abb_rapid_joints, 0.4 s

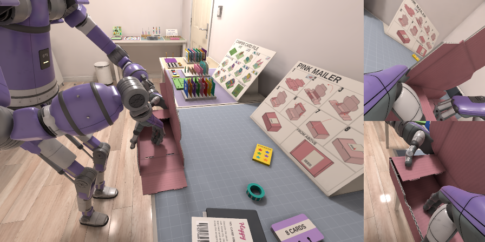R joints 46 38 -30 100 56 -83 -18, 436 -193 810, -27 -17 -95, 60 74 -30, 78, tips 16 -2 124, 21 92 125, 4 90 124, -12 88 122. L joints 51 31 -66 86 -7 6 132, 478 -68 848, -6 -98 -20, -100 4 7, 96, tips 15 15 121, 21 -109 122, 4 -110 124, -13 -110 120. Torso joints 455. Base. Camera 566 -644 1214, 0 83 -56, 100 2 3
T_ROB_R: MoveAbsJ [46.0,38.3,-30.2,99.7,55.6,-82.9,-17.8], vmax, fine, tool0;
T_ROB_R: g_MoveTo 77.6;
T_ROB_R: Set_thumb [16.2,-1.9,124.1];
T_ROB_R: Set_index [20.7,91.9,125.4];
T_ROB_R: Set_middle [4.3,89.5,124.5];
T_ROB_R: Set_ring [-12.3,87.9,121.6];
T_ROB_L: MoveAbsJ [51.3,30.8,-65.9,86.3,-7.3,5.9,132.2], vmax, fine, tool0;
T_ROB_L: g_MoveTo 96.0;
T_ROB_L: Set_thumb [15.1,15.3,120.9];
T_ROB_L: Set_index [21.3,-109.1,122.3];
T_ROB_L: Set_middle [3.6,-109.9,123.6];
T_ROB_L: Set_ring [-12.8,-109.9,119.8];
Set_torso [454.9];
Set_base [0.0,0.0,0.0];

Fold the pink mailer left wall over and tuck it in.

T_ROB_R: MoveAbsJ [46.5,37.7,-31.4,97.8,54.8,-83.9,-17.9], vmax, fine, tool0;
T_ROB_R: g_MoveTo 77.5;
T_ROB_R: Set_thumb [15.3,0.1,124.4];
T_ROB_R: Set_index [20.5,94.6,125.1];
T_ROB_R: Set_middle [3.4,90.8,125.1];
T_ROB_R: Set_ring [-12.4,87.7,121.6];
T_ROB_L: MoveAbsJ [46.8,25.1,-59.2,79.5,-13.4,13.1,133.4], vmax, fine, tool0;
T_ROB_L: Set_thumb [9.8,13.2,121.9];
T_ROB_L: Set_index [21.4,-109.5,122.7];
T_ROB_L: Set_middle [3.7,-109.5,123.1];
T_ROB_L: Set_ring [-12.8,-110.1,119.7];
Set_base [-0.1,-0.2,0.0];
